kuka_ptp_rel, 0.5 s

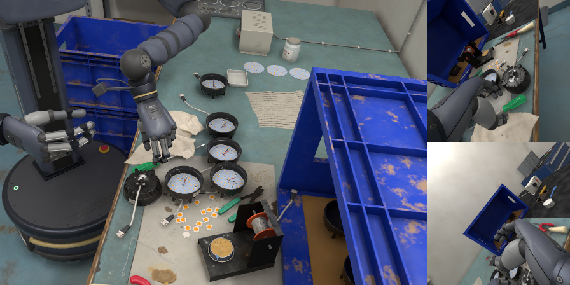R joints 39 58 -58 104 40 8 113, 578 -140 262, 17 98 0, 98 -17 0, 35, tips 14 22 124, 23 72 126, 6 72 125, -10 40 66, -22 39 60. L joints 51 25 -75 100 22 -76 66, 541 39 51, 0 0 -100, -99 11 0, 40, tips 15 -20 124, 24 -74 125, 6 -74 125, -10 -40 66, -21 -40 59. Torso joints 693. Camera 1139 -360 743, -52 53 -67, 65 75 9

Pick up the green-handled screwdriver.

R: GRIP(35.6)
L: PTP_REL {A1 -1.13, A2 0.23, A3 -0.46, A4 -1.09, A5 -0.86, A6 2.52, A7 -0.54}
L: GRIP(40.2)
